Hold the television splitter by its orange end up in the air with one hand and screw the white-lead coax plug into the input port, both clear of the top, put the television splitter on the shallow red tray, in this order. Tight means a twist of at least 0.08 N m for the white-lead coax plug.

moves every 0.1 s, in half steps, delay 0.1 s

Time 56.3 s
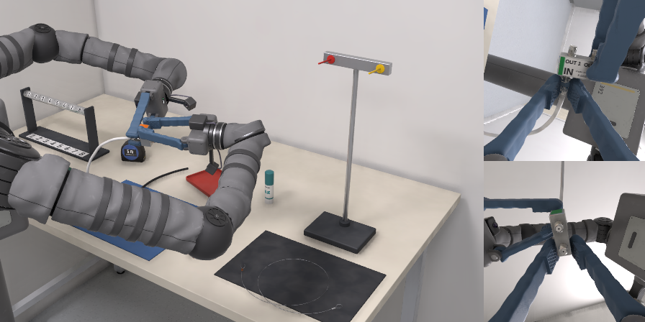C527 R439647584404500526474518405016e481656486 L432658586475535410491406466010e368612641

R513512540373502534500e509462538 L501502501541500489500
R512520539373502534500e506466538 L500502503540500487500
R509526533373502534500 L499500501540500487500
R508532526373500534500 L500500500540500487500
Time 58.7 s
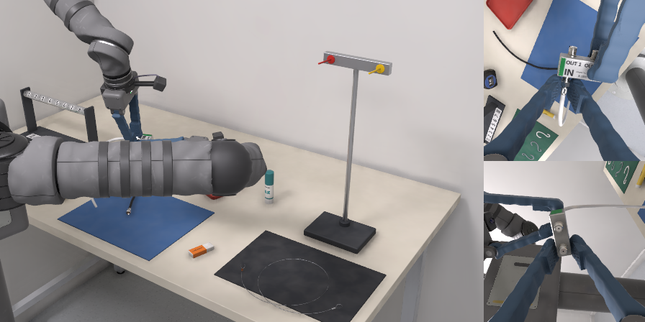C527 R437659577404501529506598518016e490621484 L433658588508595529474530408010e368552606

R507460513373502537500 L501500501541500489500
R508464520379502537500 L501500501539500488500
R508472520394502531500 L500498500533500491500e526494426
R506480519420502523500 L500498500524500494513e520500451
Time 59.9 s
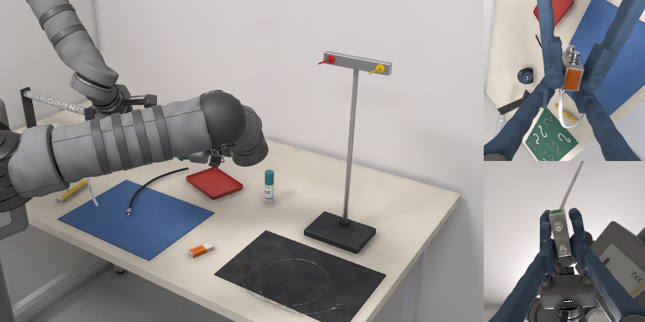C527 R437650579404501528481572433016e488605491 L433658588515582556478558422023e374548588

R498544489640500459500 L499500499454500513500
R500548497643500459500e502584479 L501500499453500514500
R503548509643500459500e497582494 L500502497453500514500
R504546516646502459500e494580503 L500502497451500513500
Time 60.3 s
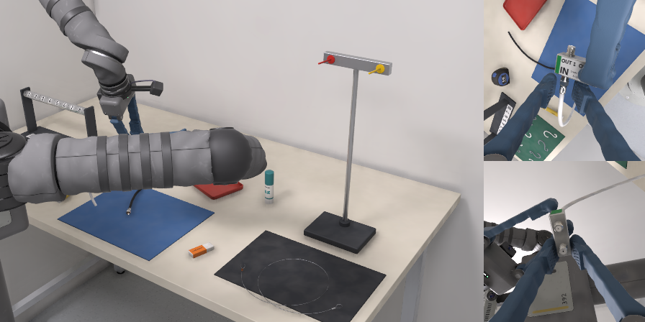C527 R437657577404500528501600505016e490620485 L433658588509594534474535410023e369552605

R508540526646502459500 L499502499451500513500
R509532533646502459500 L499500499451498513500
R513524540644502458500 L499500499453498514500
R511514544644502458500 L499500499453500514500
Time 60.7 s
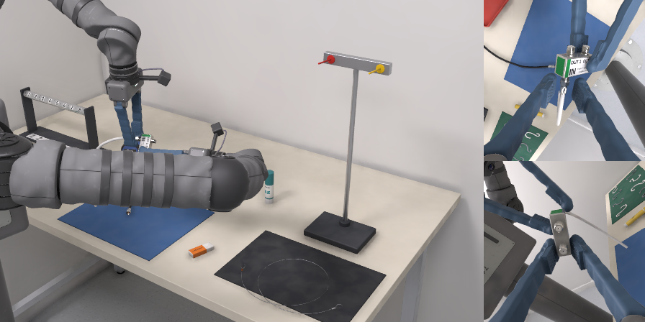C527 R438664580404498527521559578016e488633487 L433658587501600506473506404023e364561620

R513504546646502459500 L499500499454500513500
R513494546646502459500 L500500497454500513500
R513484543646502459500 L500500497454500513500
R512474539646502459500e485522533 L500500497453500514500
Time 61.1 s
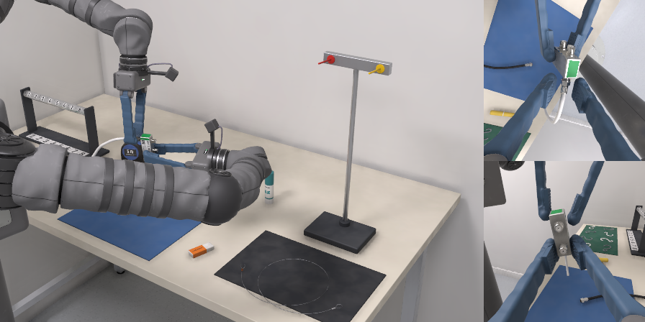C527 R440666588404498526526474593016e485643493 L433658587493598479474478406023e362571630

R509464533644502461500e488514528 L500500497451500513500
R506458524644502461500 L499500499451498513500
R505454514646502459500 L499500499453498514500
R501452504646502459500 L499498499453500514500
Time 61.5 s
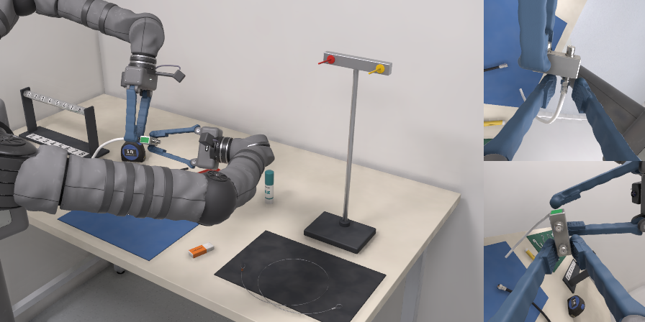C527 R442660594403499526512409539016e482646498 L433658587486587453477451416023e363583637

R497452494646502459500 L500500497454500513500
R496454484644500461500 L500500497453500511500
R492458474644500461500 L500498497454500513500
R491466467646500459500 L500498500453500514500
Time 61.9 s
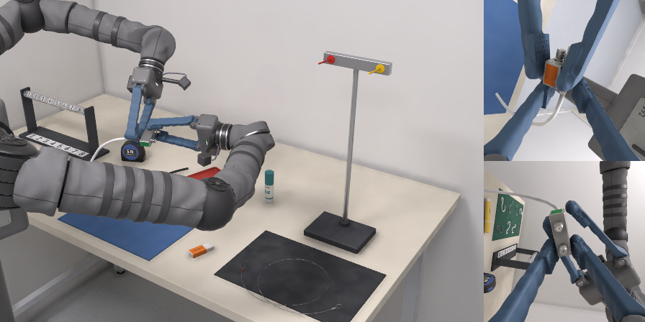C527 R442652594404500526488411456016e482649496 L432658586480570431481428433023e364595640

R490476460646502459500e500524456 L500498500453500514500
R489484456646502459500 L499498499453498514500
R489496453644500461500 L499498499453498514500
R487504454637500462500 L500498497454500513500
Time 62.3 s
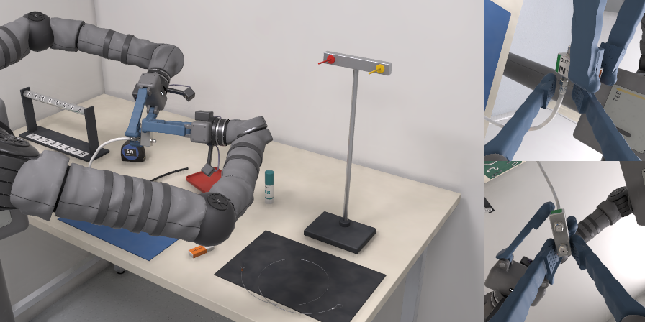C527 R440648588404500528473480406016e482653489 L432658586476547415488412455023e367607641

R490510463616500465500 L501500499463500510500
R491510473587500476500 L501500499471500508500
R495506486551500485500
R497504494
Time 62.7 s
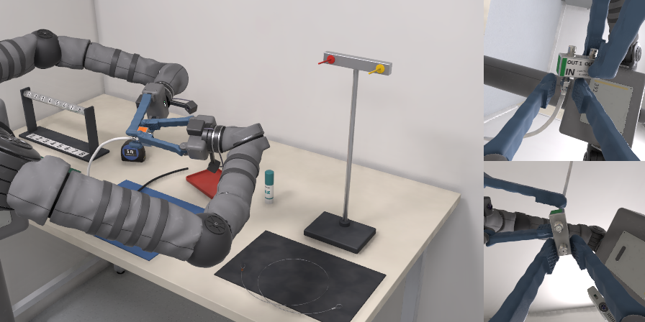C527 R438649581404500528476552418016e480659482 L433657586474524407494403476023e370618640

hold
R500500500501498499500
R500500500500498500500
hold
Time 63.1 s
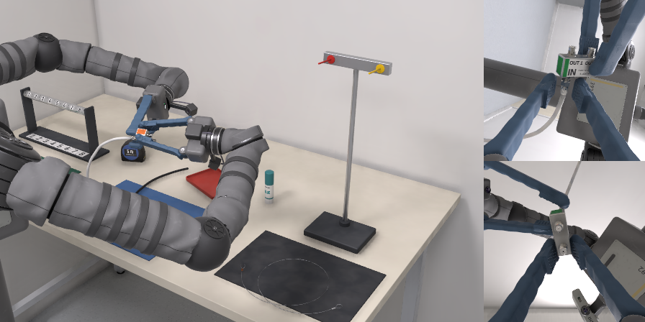C527 R438649580404500528478561424016e479660482 L433657586474521406495402480023e370619640

L500500500500500500477
hold
hold
hold
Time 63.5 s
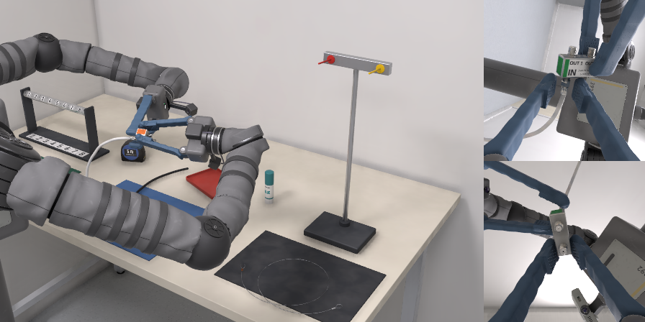C527 R438649580404500527478561423016e479660482 L433657586474521406495402479022e370619640

hold
hold
hold
R501496504483500505500 L500500500504500499500
R504490513457500513500 L500500500511500498500
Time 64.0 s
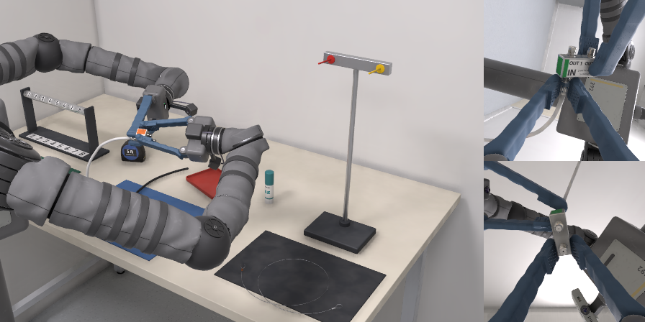C527 R438649580404500527478561423016e479660482 L433657586474521406495402480010e370619640

R508488523426500520500 L500500500521498496500e491458505
R509488533400500528500 L499500501529500492500
R512492539384500532500 L499502501533500491500
R511498541377500533500 L500500500534500490500
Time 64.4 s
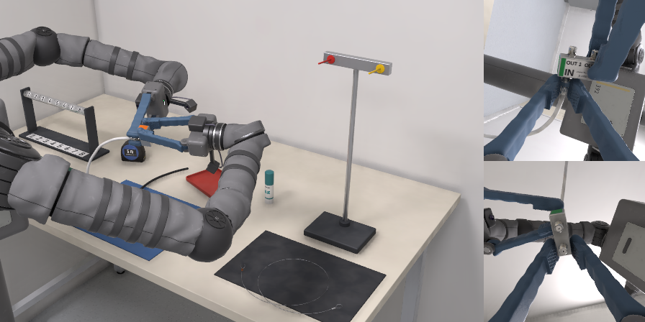C527 R439648583404500526475527407016e481657486 L433657586475531408493405470010e369614641

R511508541374500533500 L500502500536500491500
R512516539374500533500 L500502500536500491500
R509524536374500533500 L500502500536500491500
R509530530374502533500e502474534 L500502500534500490500
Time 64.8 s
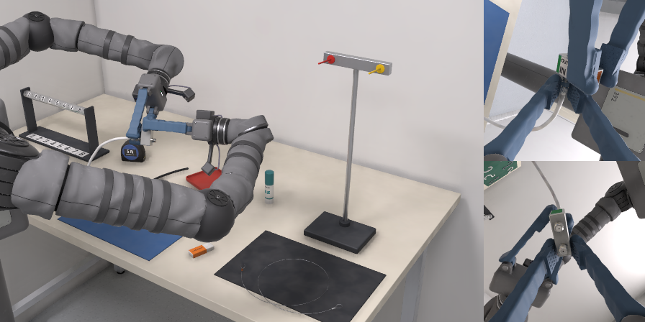C527 R441648590403500525478453415016e482651493 L433658586477551417488414451010e367604641

R506536524374502533500e502476528 L500500500534500490500
R505540517374502533500 L501500501533502491500
R504542510374500533500 L501500501533502491500
R500544503373500531500 L501500501534502490500
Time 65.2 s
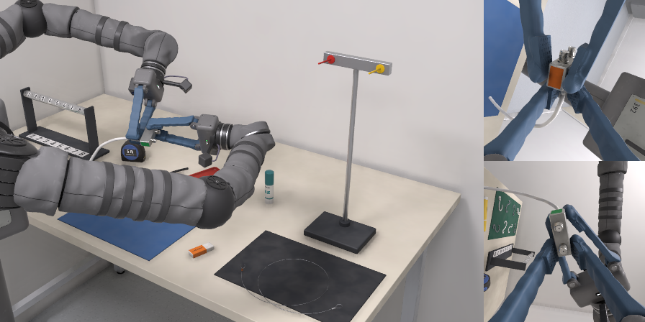C527 R442654595403498525494405470016e482648498 L433658586480568430483427434010e365595640

R497542494373498531500 L499500501534500490500
R495542486374498533500 L499500501534500490500
R494538479374498533500 L500500500534500490500
R492534471374498533500 L501500501534502490500
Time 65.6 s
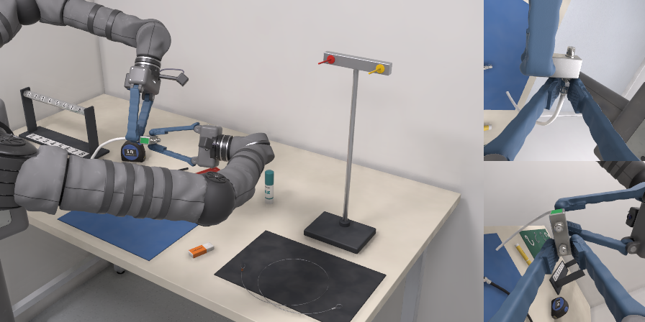C527 R441661594403498526514411543016e482647498 L433658587484582445479443420010e363587638

R491526467374498533500e515476475 L501498501534502490500e498442472
R491518462373498534500e518468469 L501498501534502490500
R489510459373498534500e518462467 L501498501536500491500
R487502457373498534500e518458467 L500498503536500491500
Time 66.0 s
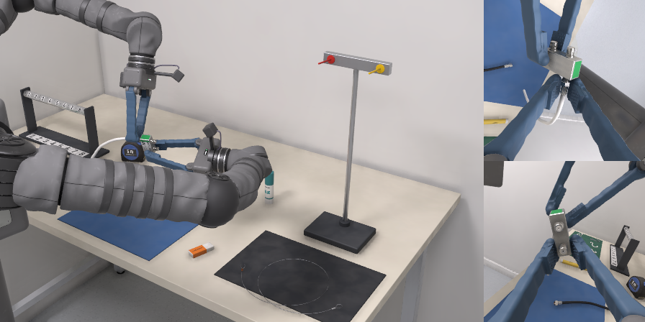C527 R440666589404497527526467591016e484644493 L433659587489592463476462411010e362577634

R489494459374498536500e518452467 L500498503536500491500
R490486460374498536500e516446471 L500498503536502491500
R491478464374498536500e515440475 L501498501537502490500
R494470467374498536500e513434479 L501498501537500490500
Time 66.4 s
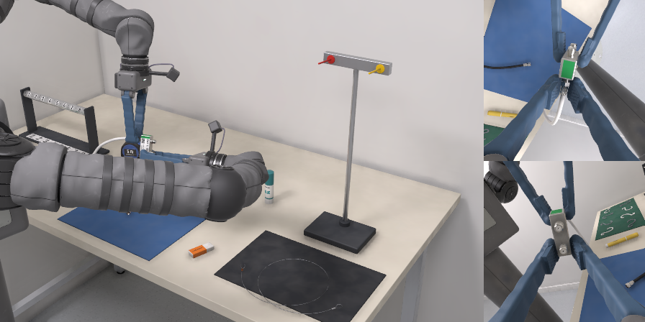C527 R438666582404497528524543587016e487636487 L433659587494598483474482405010e363569628

R495468474384500532500e510436488 L501500501533500491500
R496470481399500529500e506442495 L500500503529500492500
R498474489419500524500 L499500501521500494500
R500478494436500519500 L499500501517500495500
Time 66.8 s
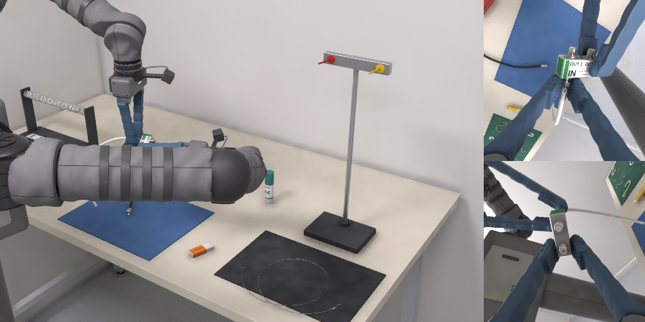C527 R437661577404499529511592538016e489625484 L433658587499600503473502404010e365561620

R500484497453500514500 L499500501513500496500
R501488499464500512500 L500500503511500498500
R500490500473500509500 L499500501510500499500
R501492499479500506500
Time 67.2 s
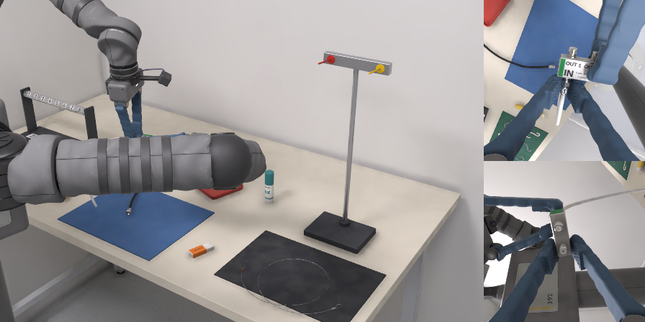C527 R437657576404500529502600506017e490619484 L433658587502599511473511404010e365558616

hold
R503498500493500501500
hold
hold
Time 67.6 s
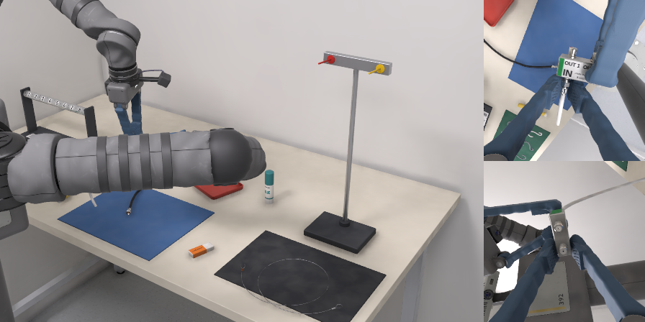C527 R437656576404500529499600497017e490618484 L433658587502599514473514405010e366557615

R501500501498500504519
hold
hold
R501500499 L500500500501500499500
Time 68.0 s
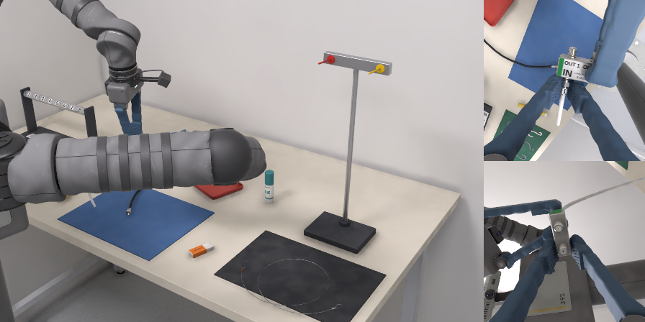C527 R437656577404499528498600496017e490618485 L433658588502599514473514405010e366557615

hold
hold
hold
R516500496
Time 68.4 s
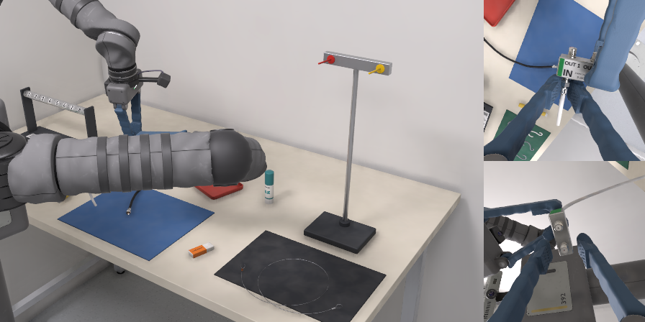C527 R437656576404498528497600496036e490618485 L433659588503599515473515405010e366557615

R539500488
R569500480 L502500511500502500500
R590502470 L503504530500506500500
R602502462 L514512550500512500500
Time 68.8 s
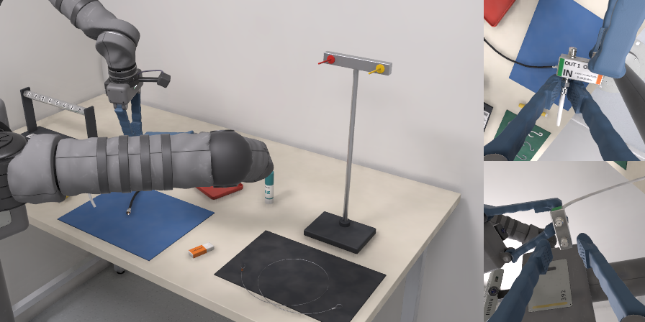C527 R442656575404499529497600496036e490619484 L433659588503599515473515405010e366557615

R603502455 L526522566500518500500
R593500453 L544534576501522499500
R579500456 L560544584500526497500
R553500469 L571548590500526497500
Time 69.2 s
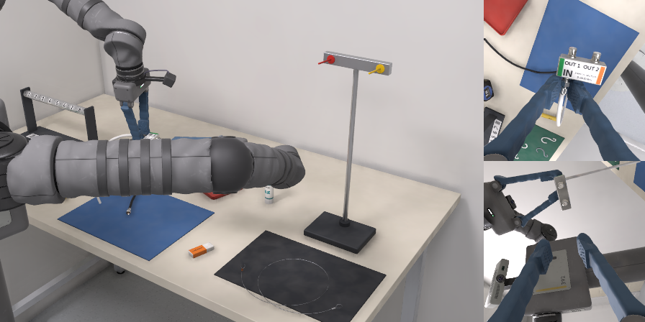C527 R459657568404499529497600496036e490620481 L437662598504599514465515408010e366561619

L575548594500524497500
R509500495 L572544597503518497500
L569542603503512497500
L566544603
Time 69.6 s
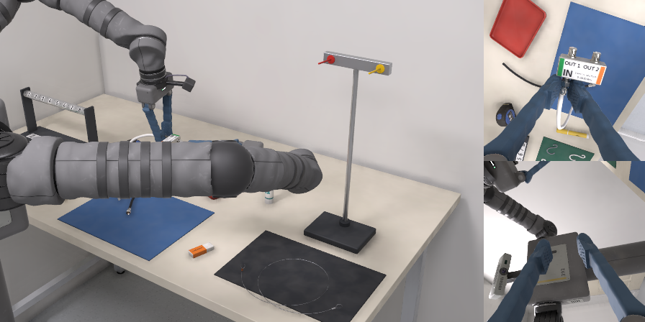C527 R466657564404498529497600496036e490622481 L449670613506599513452514413010e371572624

L562550601e533582521
L556562595
L552574591
L548586581
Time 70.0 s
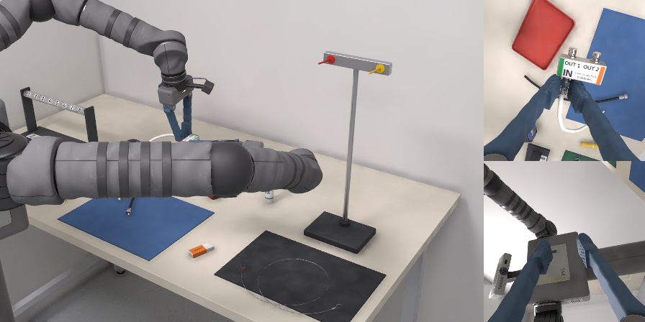C527 R466657564404498528497600496036e490622481 L460678631507599513450515415010e377585627

L544596571e537610501
L536598559
L528594545
L520578530
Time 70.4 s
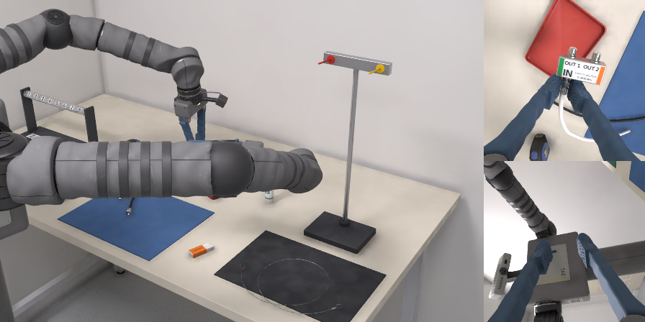C527 R466657564404499528497600496036e490622481 L467694644507599513450515415010e384603627

L515564519
L508542512
L505522506
hold
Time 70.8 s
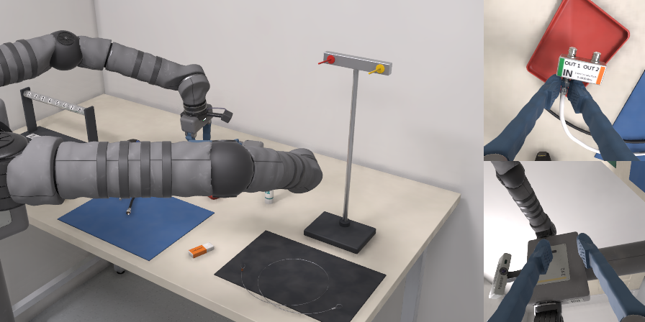C527 R466657564404498528497600496036e490622481 L470706648507599513450515415010e387614625

hold
hold
L500500500
L500504500
L503516503501502499500
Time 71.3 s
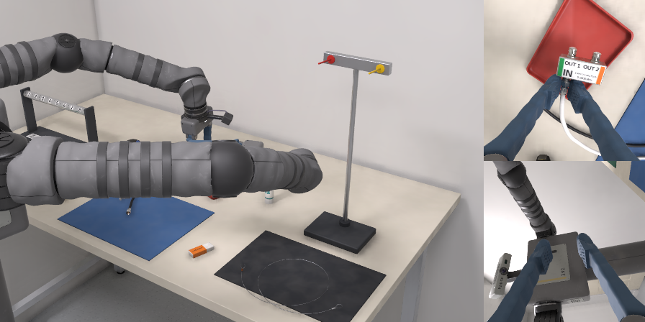C527 R466657564404498528497600496036e490622481 L470707648508599514450516415010e387615625

L505530506503502497500
L508542506504500496500
L507546504506500497500
L506540503
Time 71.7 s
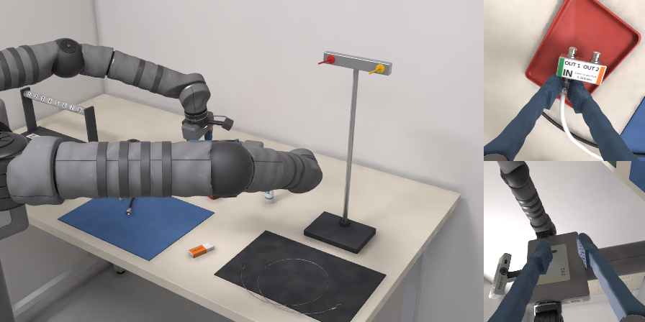C527 R466657564404498528497600496036e490622481 L471712649509598515450518415010e388618624

L503532503503500497500
L503524503503500497500
L500518500
L500514500
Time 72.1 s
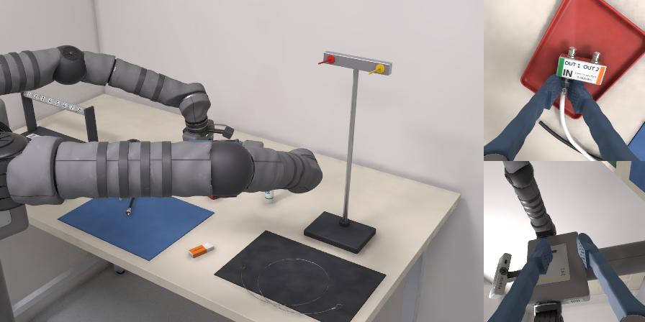C527 R466657564404498528497600496036e490622481 L471718650510598517450520416010e389622623

hold
L500504500
hold
hold
L500500500500500500510
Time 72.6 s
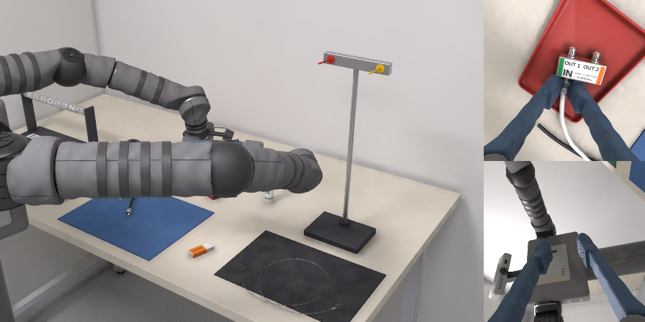C527 R466657564404498528497600496036e490622481 L472719650510598518450520416010e389623623

hold
L501500501
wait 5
L501500501
L500492500
L499480499
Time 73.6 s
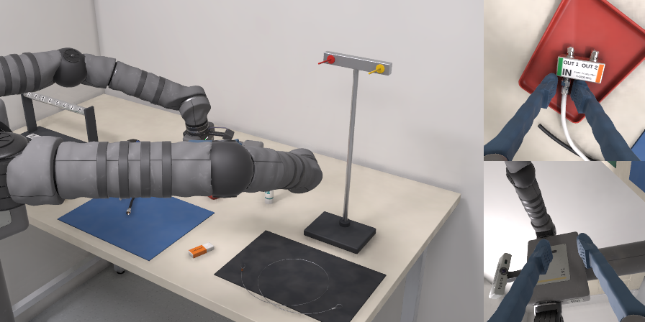C527 R466657564404498528497600496036e490622481 L472719650510598518450520416020e389623622

L496462496
L493444490
L489426483
L485408475500500500540
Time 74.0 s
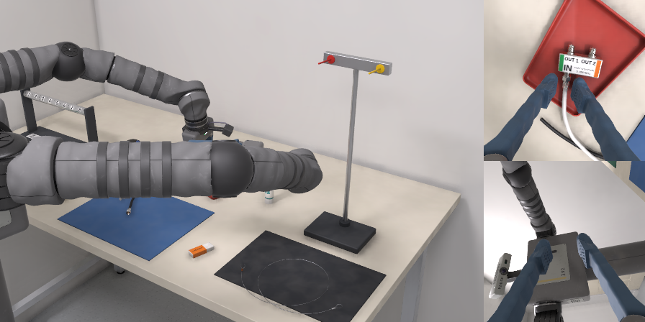C527 R466657564404498528497600496036e490622481 L471714649510598518450521416020e388619624

L483400470
L480398467499500501500
L477398464
L476398462
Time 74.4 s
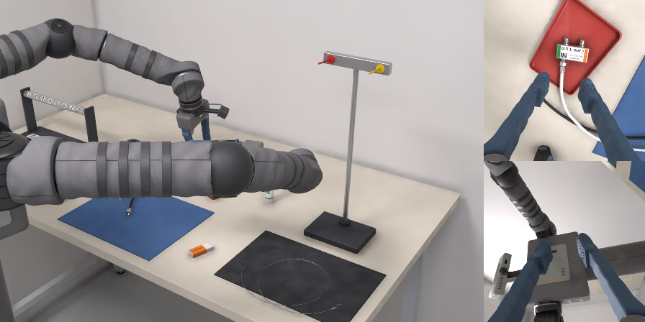C527 R466657564404498528497600496036e490622481 L469698644511598518450521416055e383604628

L478408465
L480424470
L486450480
L493474487
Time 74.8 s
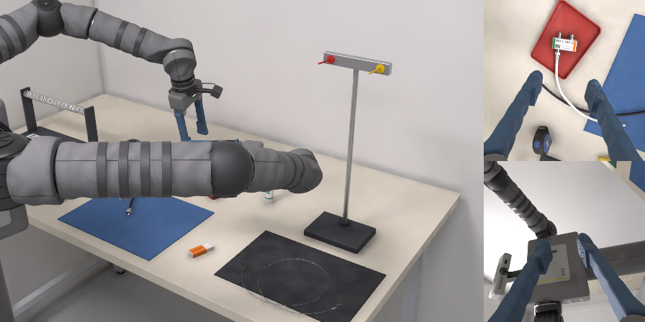C527 R466657564404498528497600496036e490622481 L465682639511598518450521416060e378592629

L499490496
hold
hold
hold
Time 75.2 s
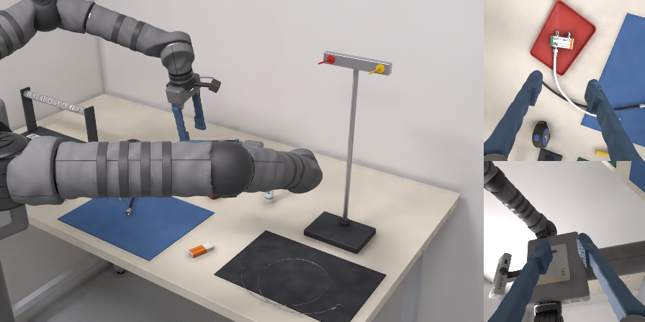C527 R466657564404498528497600496036e490622481 L464678637510598518450520416060e378589629

hold
hold
hold
hold
